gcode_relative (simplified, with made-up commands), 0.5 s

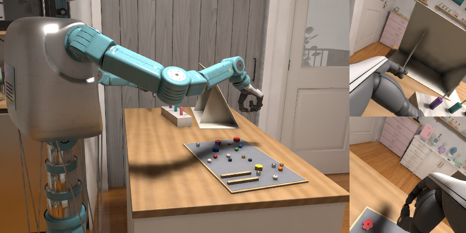R 615 -437 140, 7 15 -99, 92 -40 0, 2, tips 18 34 106, 19 58 108, 6 43 68. L 635 193 95, -8 -93 -37, -99 4 12, 96, tips 15 12 123, 21 -106 124, 4 -106 125. Base. Camera -360 -1256 463, 57 77 -27, 81 -59 2

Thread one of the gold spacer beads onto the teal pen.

T1 G91 G1 X0.1 Y11.1 Z116.8 A0.2 B0.2 C3.7 S0.0
T1 M100 (thumb) -0.1 0.2 0.1
T1 M100 (middle) 0.0 0.8 -0.4
